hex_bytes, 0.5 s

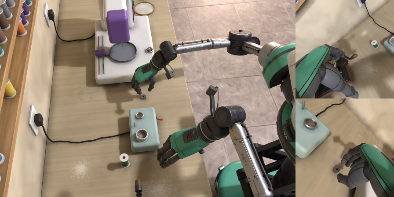R -42 1095 871, 0 100 0, -98 0 -22, 27, tips 15 26 124, 21 68 125, 4 68 125, -12 69 122, -27 71 109. L 75 846 438, 0 100 0, 99 0 11, 96, tips 15 12 123, 21 -106 124, 4 -106 125, -13 -107 122, -28 -104 102. Camera 1148, -2 80 60, 100 3 0

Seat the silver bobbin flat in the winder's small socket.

8058478DF800800800B63800800800800800800800800800800800800800800800800800800800800800000800800800800800800800800800800800800800800800
